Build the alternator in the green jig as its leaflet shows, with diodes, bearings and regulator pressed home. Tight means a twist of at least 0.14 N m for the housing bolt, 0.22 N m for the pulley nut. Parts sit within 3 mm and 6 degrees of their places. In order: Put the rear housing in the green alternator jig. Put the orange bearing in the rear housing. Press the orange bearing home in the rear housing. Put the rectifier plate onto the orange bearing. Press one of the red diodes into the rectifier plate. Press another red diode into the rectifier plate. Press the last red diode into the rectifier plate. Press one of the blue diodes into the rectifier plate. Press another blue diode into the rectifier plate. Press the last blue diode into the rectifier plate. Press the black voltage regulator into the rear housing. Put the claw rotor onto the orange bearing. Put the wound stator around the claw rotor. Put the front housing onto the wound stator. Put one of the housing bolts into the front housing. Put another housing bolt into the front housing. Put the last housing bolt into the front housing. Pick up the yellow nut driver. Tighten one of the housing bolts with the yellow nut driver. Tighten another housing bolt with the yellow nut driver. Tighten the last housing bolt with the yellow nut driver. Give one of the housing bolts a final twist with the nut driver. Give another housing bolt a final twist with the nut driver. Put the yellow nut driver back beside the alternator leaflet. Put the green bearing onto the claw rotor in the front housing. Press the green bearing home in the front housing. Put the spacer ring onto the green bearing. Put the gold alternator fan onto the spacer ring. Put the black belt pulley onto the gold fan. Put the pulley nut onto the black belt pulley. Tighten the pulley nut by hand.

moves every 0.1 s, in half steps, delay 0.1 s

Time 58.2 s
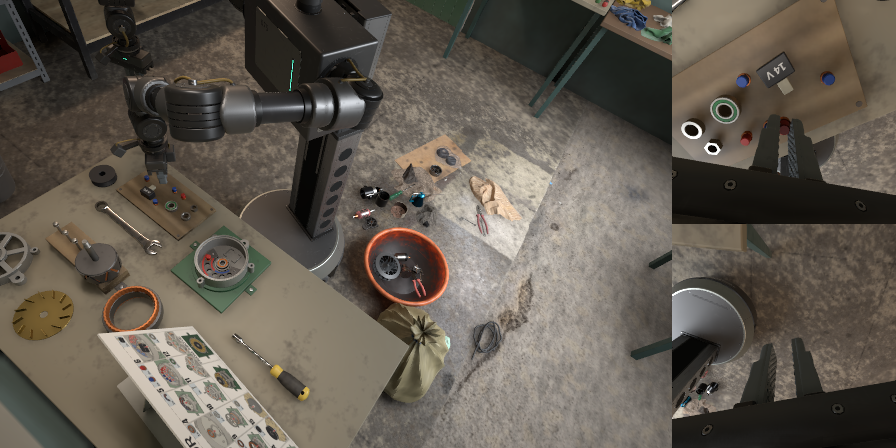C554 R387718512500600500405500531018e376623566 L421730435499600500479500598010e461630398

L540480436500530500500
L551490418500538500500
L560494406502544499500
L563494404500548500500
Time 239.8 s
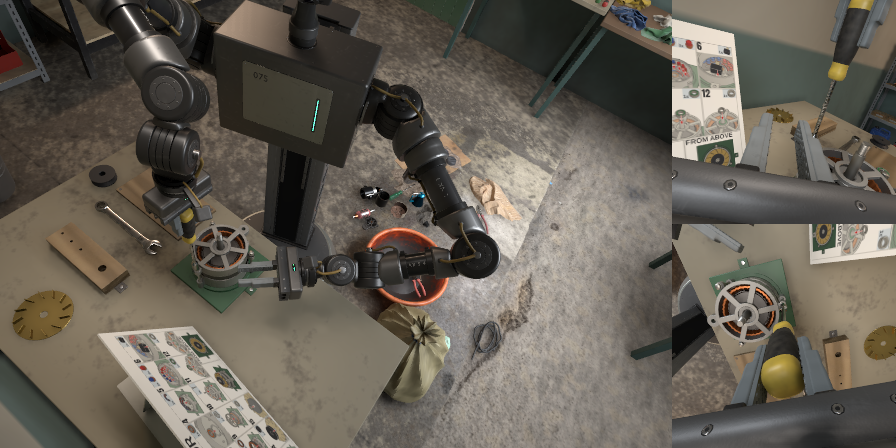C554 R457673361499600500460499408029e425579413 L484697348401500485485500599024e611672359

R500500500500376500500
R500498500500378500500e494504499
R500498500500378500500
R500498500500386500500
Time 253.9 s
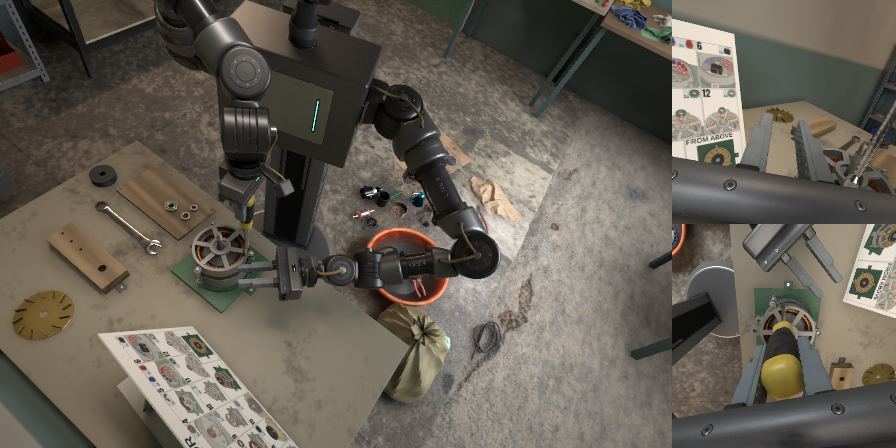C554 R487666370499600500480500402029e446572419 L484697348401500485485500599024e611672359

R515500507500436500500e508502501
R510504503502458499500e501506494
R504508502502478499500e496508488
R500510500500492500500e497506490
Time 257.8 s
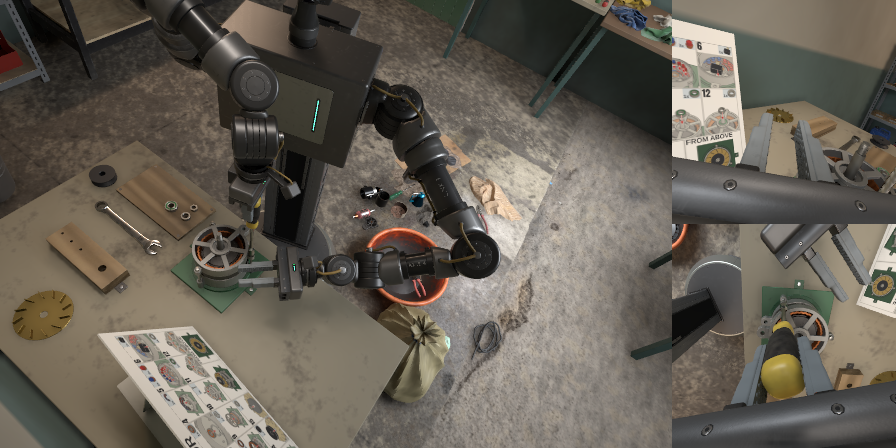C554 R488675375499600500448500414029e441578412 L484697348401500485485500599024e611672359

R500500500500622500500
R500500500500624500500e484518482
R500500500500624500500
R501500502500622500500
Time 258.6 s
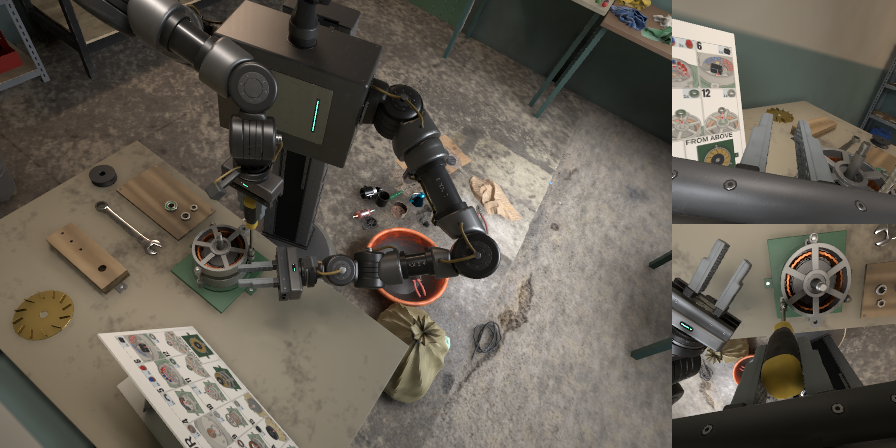C554 R488675375501600501425500566029e435586405 L484697348401500485485500599024e611672359

R500500500500624500500
R500500500500624500500e492518486
R500500500500622500500
R500500500500622500500
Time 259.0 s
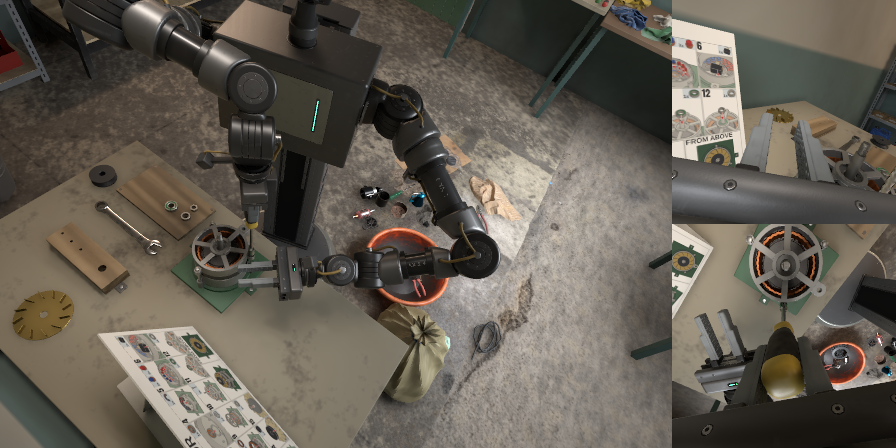C554 R489675375501600500504500600029e432590401 L484697348401500485485500599024e611672359

R500500500500622500500e500504497
R500500500500622500500e502496503
R500500500500616500500
R500500500500572500500
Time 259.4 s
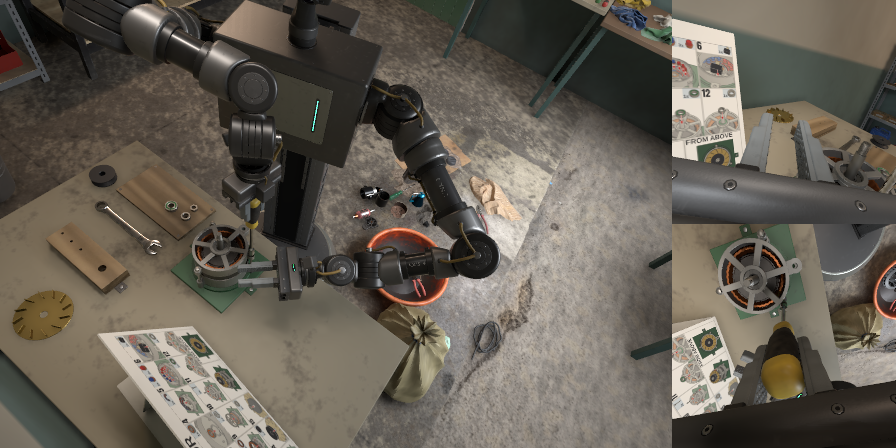C554 R489675375500600499578500562029e432592400 L484697348401500485485500599024e611672359

R500500500500528500500
hold
hold
R498496501
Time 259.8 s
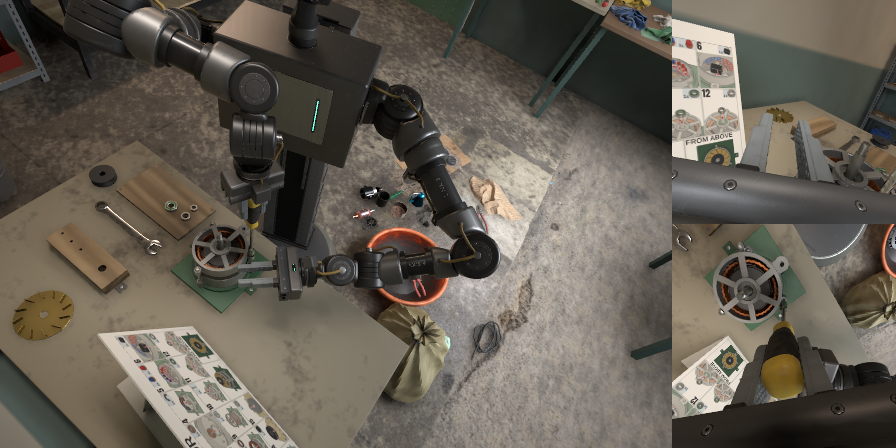C554 R489675375500600499585500552029e432592400 L484697348401500485485500599024e611672359

R498492501
R500488500
R500488500500492500500
R501492502500452500500
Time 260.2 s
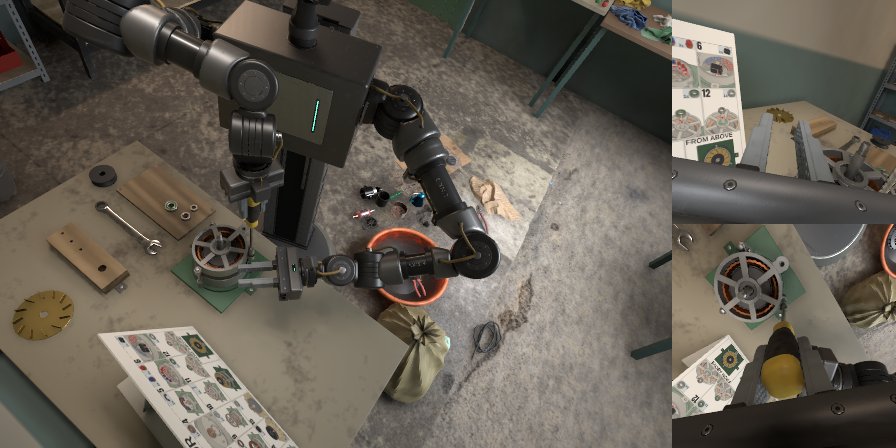C554 R489673375500600499584500554029e432591401 L484697348401500485485500599024e611672359

R500496503500406500500e505480514
R498498501500382500500
R500498500500378500500
R501500502500378500500e510478517
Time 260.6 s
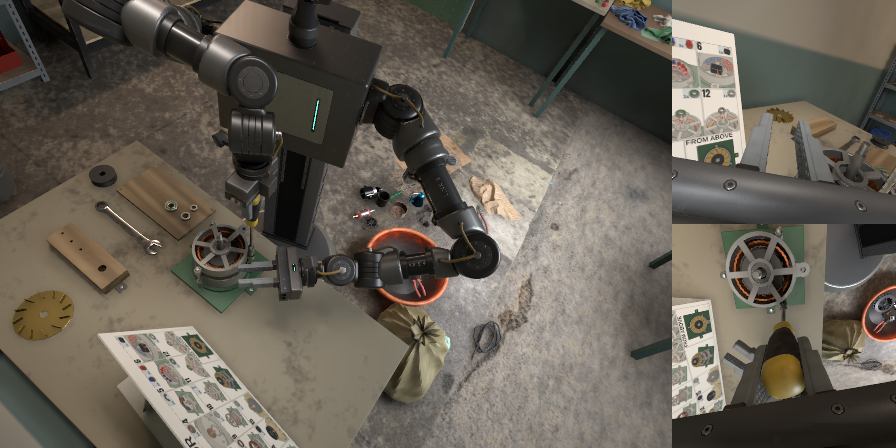C554 R489673375501600500524500597029e433588403 L484697348401500485485500599024e611672359

R500500503500378500500
R498498501500378500500
R498498501500376500500e514478519
R498498501500376500500
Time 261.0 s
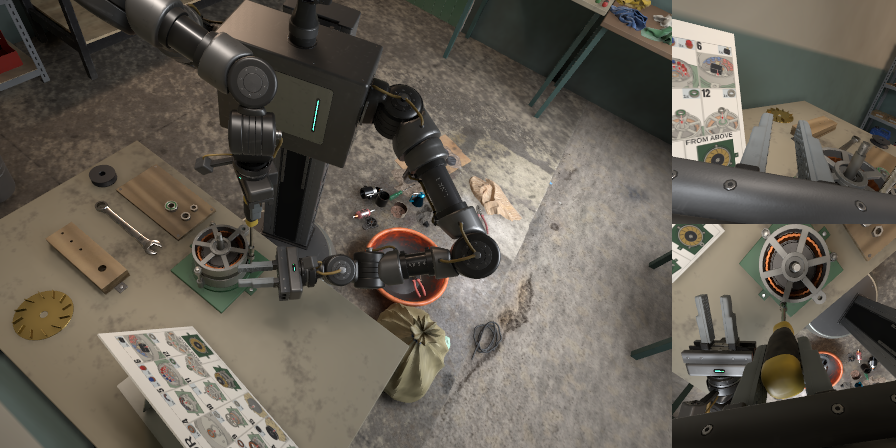C554 R488673375501600501441500581029e435583407 L484697348401500485485500599024e611672359

R498498501500376500500
R500498500500378500500
R500498500500378500500e520478520
R499500498500376500500
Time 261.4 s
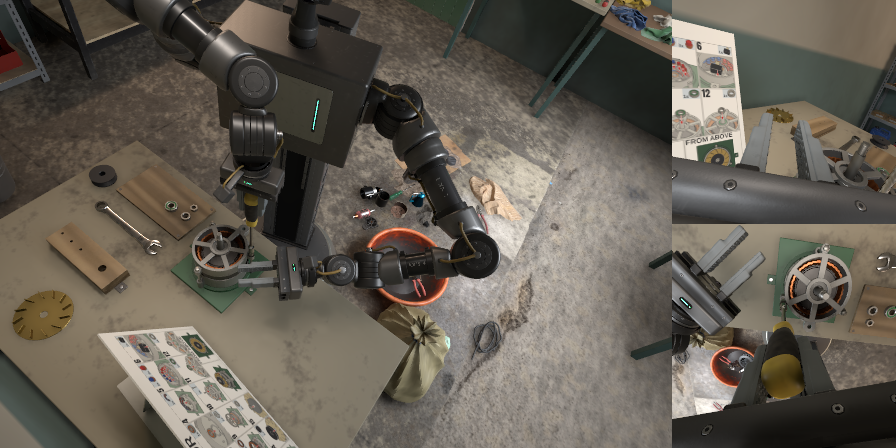C554 R488672375499600501400499495029e439579410 L484697348401500485485500599024e611672359

R498500501499376498500
R498500501499376498500e519482523
R497498500500376500500
R499498498500378500500
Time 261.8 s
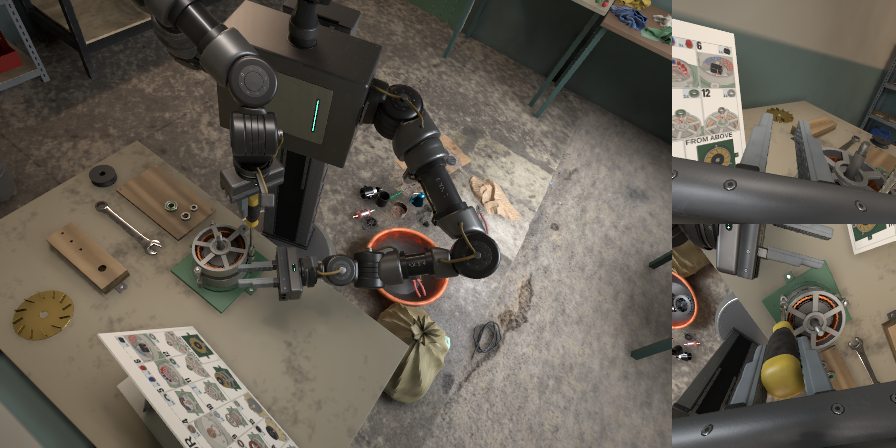C554 R488673375499600501441500419029e443575415 L484697348401500485485500599024e611672359

R502498499500376500500
R500500500500376500500
R500498500500376500500e511492512
R500498500500376500500e502496503
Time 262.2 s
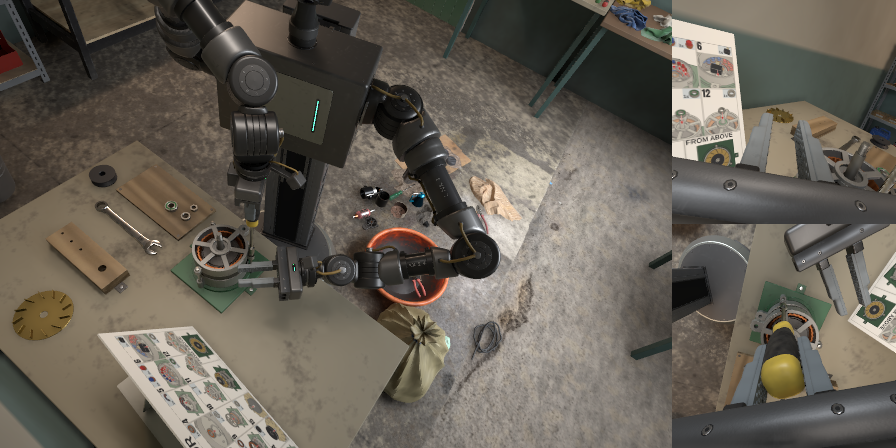C554 R488673375499600500514500401029e446573418 L484697348401500485485500599024e611672359

R500498500500376500500e500498500
R500500500500378500500e500498500
R500500500500384500500e500500500
R500500500500424500500
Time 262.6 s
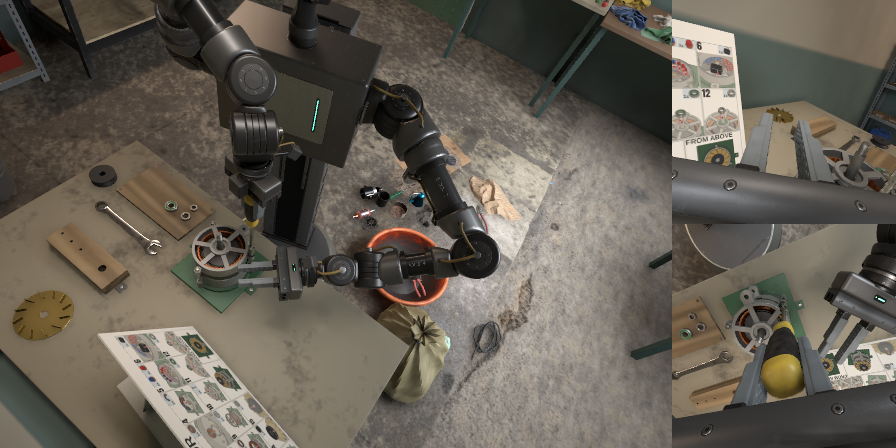C554 R488673375499600499585500447029e446573418 L484697348401500485485500599024e611672359

R500502500
R500504500
R501506502500500500500
R501508502
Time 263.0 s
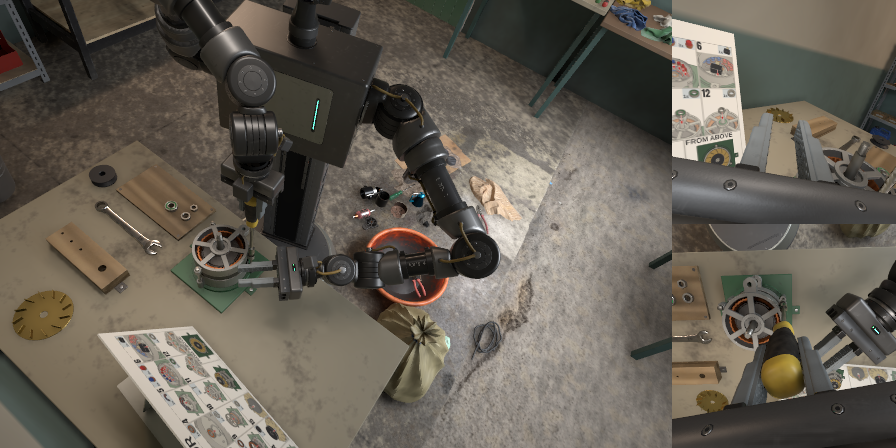C554 R488674374500600499591500459029e446573418 L484697348401500485485500599024e611672359

R500508500
R500506500
hold
hold
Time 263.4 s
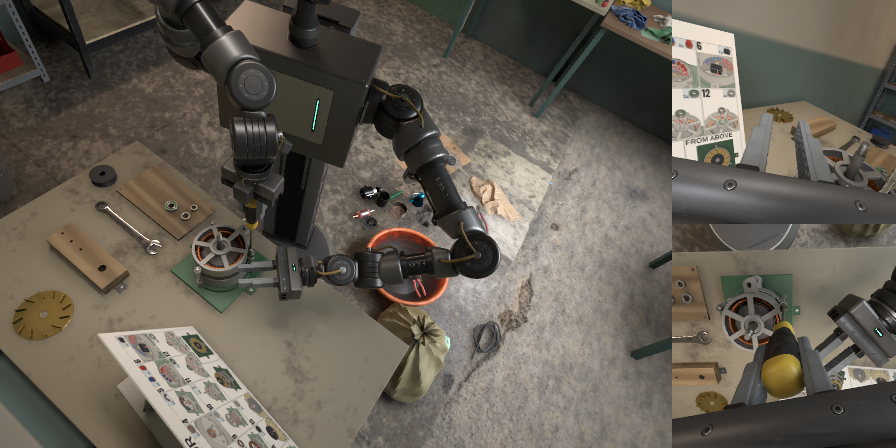C554 R488675374499600499591500459029e446573417 L484697348401500485485500599024e611672359

hold
R500498500500548500500
R500498500500598500500
R498498501499620498500
R497498500499622498500
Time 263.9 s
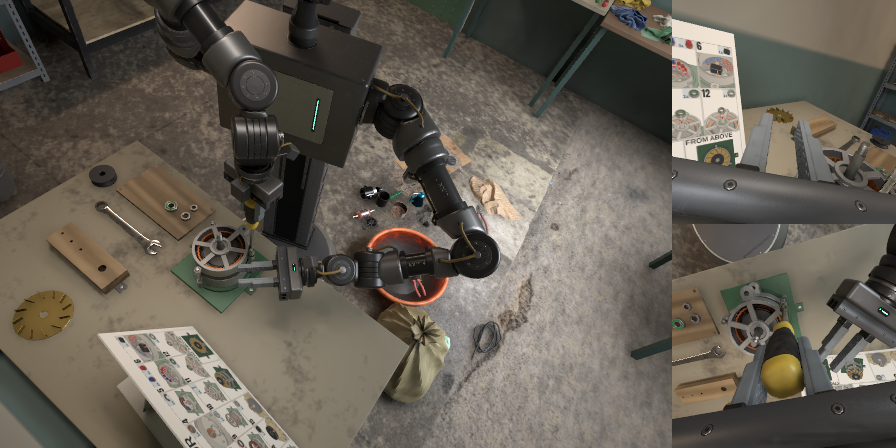C554 R488675375498600499565500424029e444575415 L484697348401500485485500599024e611672359

R497500500499624498500
R500500500499624498500
R500500500500624500500e485516483
R500500500500624500500
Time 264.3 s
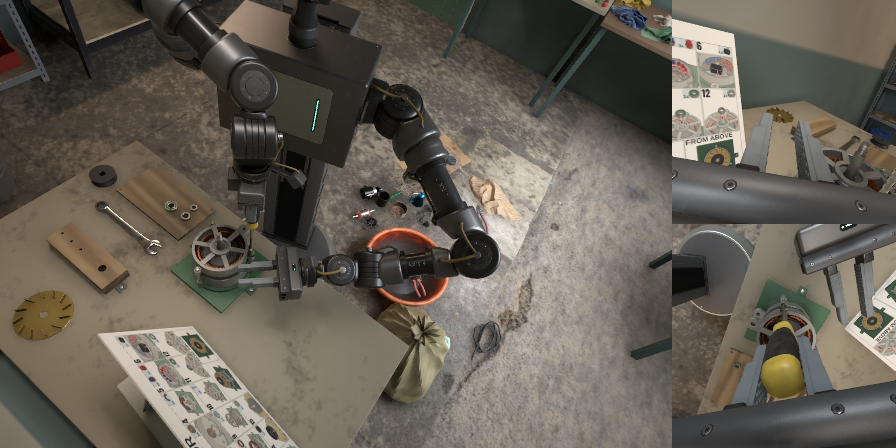C554 R488675375499600500482500402029e440579410 L484696348401500485485500599024e611672359

R500500500499624498500
R500500503499624498500
R500500500499624498500
R500500500500624500500e489518485
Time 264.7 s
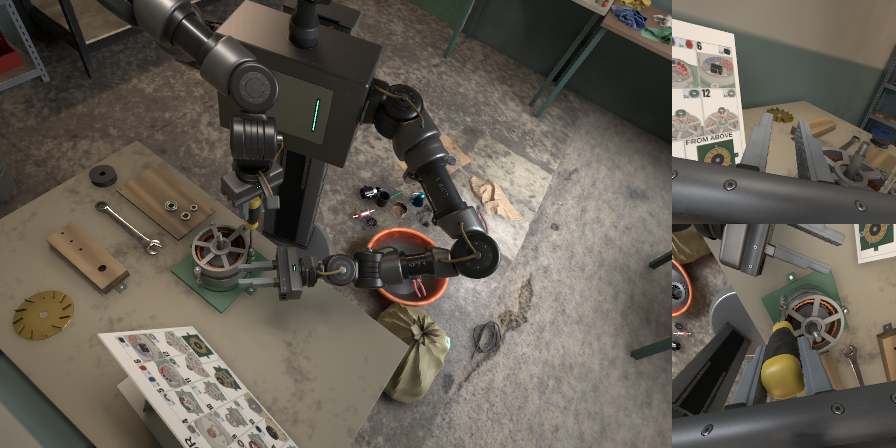C554 R488675375499600501413500451029e436584406 L484697348401500485485500599024e611672359

R502500499500624500500
R501500502500624500500
R501500502500622500500
R500500500500624500500e492518486
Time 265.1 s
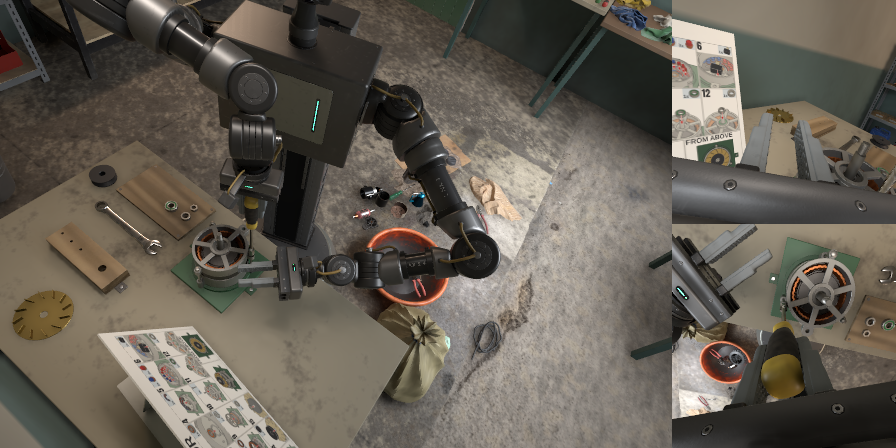C554 R488675375500600501407500537029e433588403 L484697348401500485485500599024e611672359

R500500500500624500500
R500500500500624500500
R500500500500624500500e499506496
R499500498500624500500e503498500
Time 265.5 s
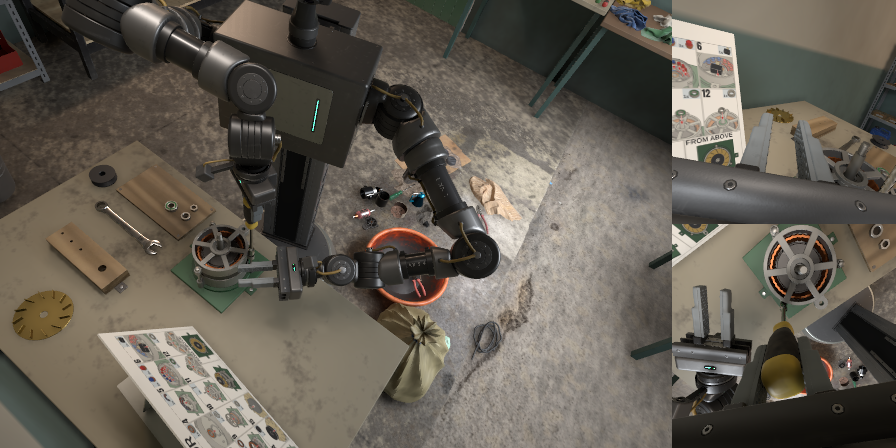C554 R488675375501600500470500595029e432591401 L484697348401500485485500599024e611672359

R500500500500622500500
R500500500500624500500e506498501
R500500500500624500500
R500500500500616500500
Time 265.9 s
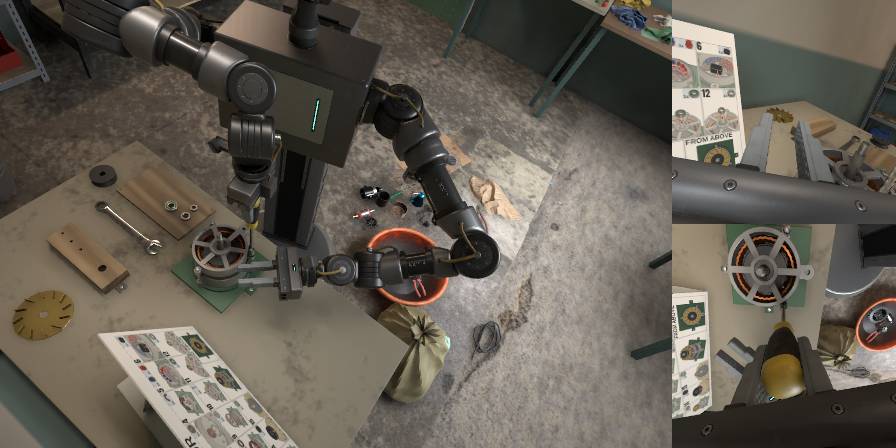C554 R488675375501600500554500584029e432591401 L484697348401500485485500599024e611672359

R500500500500574500500e501508494
R499500498502530499500
hold
hold
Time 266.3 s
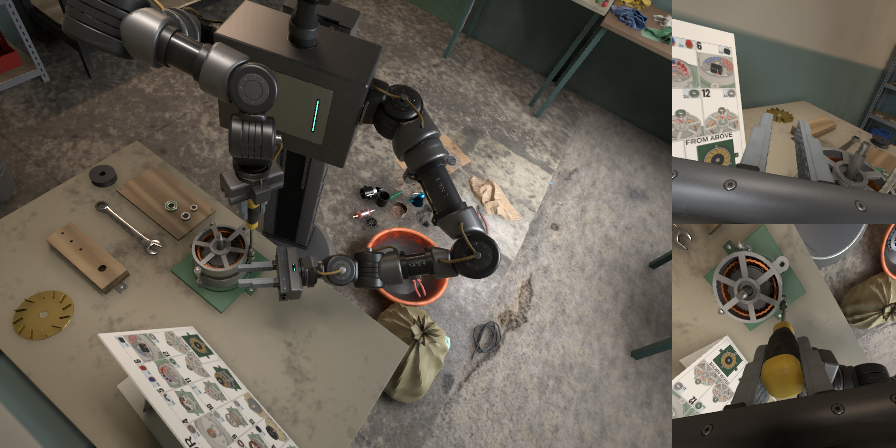C554 R488675374501600499585500552029e432592400 L484697348401500485485500599024e611672359

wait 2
R501494502
R501490502
R501488502
R501488502500492500500
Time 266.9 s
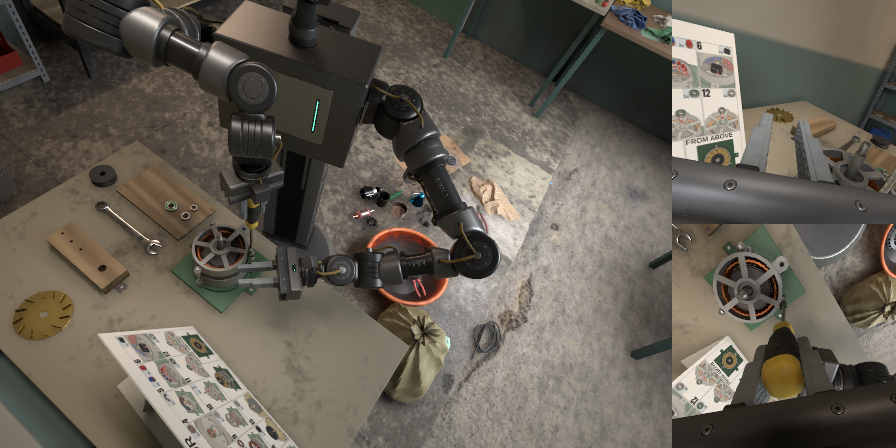C554 R489674375501600499585500552029e432592400 L484697348401500485485500599024e611672359

R498492501500452500500
R498496501500406500500
R500500500500382500500e508480514
R501500502500378500500
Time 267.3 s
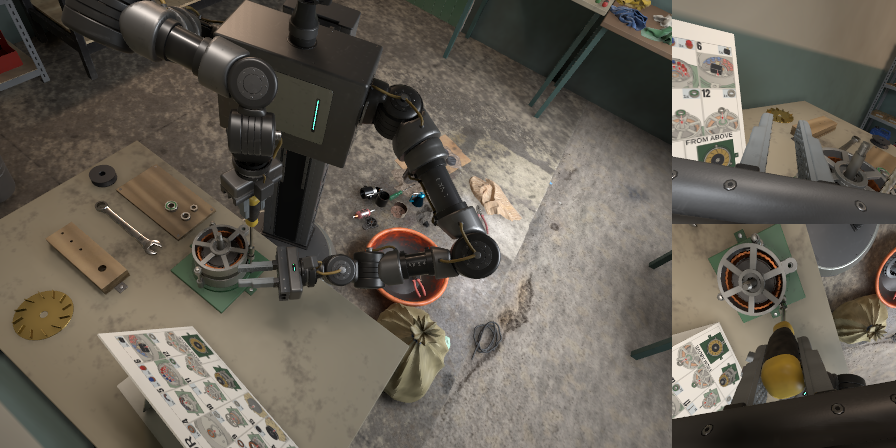C554 R488673375501600500555499584029e433589402 L484697348401500485485500599024e611672359

R500498503498378501500
R498498501498376501500e510478517
R500498500500376500500
R500500500500376500500e513478518
